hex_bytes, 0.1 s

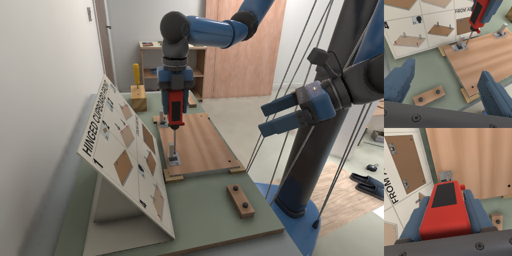R -40 276 600, 0 100 1, 97 0 24, 46. L 179 216 435, -78 57 26, 32 0 95, 94. Base. Camera 483, 2 49 87, 100 -4 0

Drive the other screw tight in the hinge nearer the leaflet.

80080381E8008008009CD800800800800800800000800800800
